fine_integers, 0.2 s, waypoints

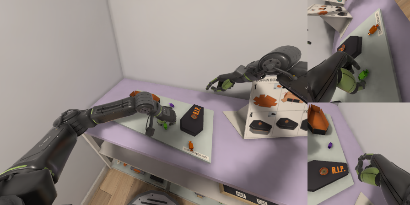R 541 -243 182, 0 0 -100, 91 42 0, 0, tips 33 78 95, 29 110 121, 5 41 64, -10 38 59, -22 37 54. L 444 -6 38, 28 8 -96, -19 98 2, 21, tips 15 -22 124, 15 -72 125, 6 -44 74, -10 -40 66, -22 -39 60. Base. Head 8 41. Camera 106 10 483, 74 10 -66, 14 -99 0
54138,-24284,18185,16951,26407,-2,0,3309,7793,9458,2916,10979,12117,539,4054,6381,-1007,3779,5860,-2216,3743,5434,44384,-599,3847,-2648,28351,742,2064,1482,-2215,12409,1474,-7173,12528,640,-4386,7448,-982,-4032,6582,-2151,-3909,5998,0,0,0,1376,7194

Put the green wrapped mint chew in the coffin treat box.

54130,-24296,18182,16953,26407,-6,0,3313,7797,9502,2882,10935,12162,538,4002,6437,-1000,3717,5941,-2178,3748,5458,44363,-591,3243,-2648,28336,738,1540,1482,-2615,12409,1474,-6673,12528,633,-4411,7417,-937,-3994,6590,-2150,-3917,5959,0,0,2,1382,7190
